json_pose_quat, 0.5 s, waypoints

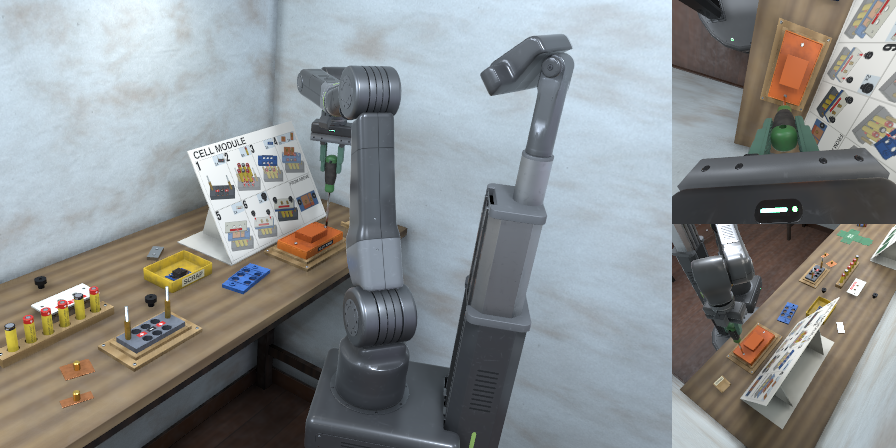R 255 -489 1039, -1 0 -100, 100 -3 -1, 31. Base. Camera 15 1059 1587, 12 -90 -41, -98 -17 8
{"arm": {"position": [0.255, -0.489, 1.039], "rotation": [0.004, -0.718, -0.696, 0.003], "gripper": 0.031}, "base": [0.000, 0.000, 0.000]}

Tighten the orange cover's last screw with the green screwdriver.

{"arm": {"position": [0.260, -0.489, 1.033], "rotation": [0.000, -0.975, -0.224, 0.001], "gripper": 0.022}}
